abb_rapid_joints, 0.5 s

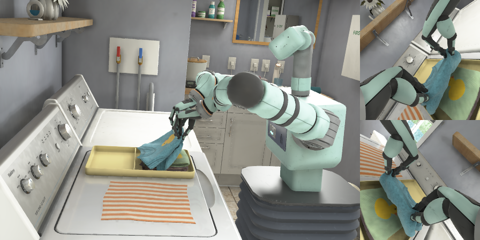R joints 80 68 -57 137 82 -91 99, 432 -111 138, 18 6 -98, 92 33 19, 1, tips 13 31 105, 19 43 106, 3 45 105. L joints 113 50 -88 128 78 -81 118, 432 1 138, 18 -7 -98, -92 34 -19, 0, tips 12 -30 105, 18 -41 105, 3 -42 105. Torso joints 268. Base. Camera 586 1253 529, -11 -96 -26, -99 10 8
T_ROB_R: MoveAbsJ [80.3,67.9,-57.1,137.4,82.2,-91.4,98.6], vmax, fine, tool0;
T_ROB_R: g_MoveTo 0.5;
T_ROB_R: Set_thumb [13.3,30.7,105.2];
T_ROB_R: Set_index [19.3,42.7,105.7];
T_ROB_R: Set_middle [3.0,45.0,105.0];
T_ROB_L: MoveAbsJ [112.5,50.4,-88.3,128.0,78.2,-81.2,117.9], vmax, fine, tool0;
T_ROB_L: g_MoveTo 0.0;
T_ROB_L: Set_thumb [11.9,-30.3,104.9];
T_ROB_L: Set_index [17.7,-41.1,105.2];
T_ROB_L: Set_middle [3.3,-42.2,104.5];
Set_torso [268.2];
Set_base [0.0,0.0,0.0];

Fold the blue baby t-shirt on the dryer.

T_ROB_R: MoveAbsJ [83.6,67.6,-55.4,130.9,87.5,-90.2,92.5], vmax, fine, tool0;
T_ROB_R: g_MoveTo 0.0;
T_ROB_R: Set_thumb [15.5,55.0,95.1];
T_ROB_R: Set_index [16.0,27.7,98.6];
T_ROB_R: Set_middle [3.7,38.6,101.8];
T_ROB_L: MoveAbsJ [114.2,51.2,-86.4,121.7,83.3,-78.4,109.1], vmax, fine, tool0;
T_ROB_L: Set_thumb [15.3,-53.1,95.6];
T_ROB_L: Set_index [16.1,-26.9,98.5];
T_ROB_L: Set_middle [3.7,-37.3,102.0];
Set_base [0.0,0.1,0.0];
